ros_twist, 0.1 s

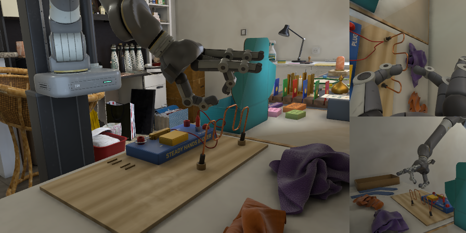R 746 54 965, 50 55 -67, 77 9 64, 24, tips 0 -25 158, 30 124 158, 0 23 160, -30 124 157. Base. Camera 1173 -512 1098, -70 67 -25, 69 72 -3

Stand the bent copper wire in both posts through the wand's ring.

twist: {linear: {x: 0.033, y: 0.027, z: -0.038}, angular: {x: 0.06, y: -0.06, z: -0.08}}
gripper: {position: 0.016}
thumb: {thumb_x: 0.000, thumb_y: 0.010, thumb_z: -0.010}
index: {index_x: 0.000, index_y: -0.018, index_z: 0.009}
middle: {middle_x: 0.000, middle_y: -0.030, middle_z: -0.020}
ring: {ring_x: 0.000, ring_y: -0.021, ring_z: 0.021}
cmd_vel: {linear: {x: 0.000, y: 0.000}, angular: {z: 0.00}}
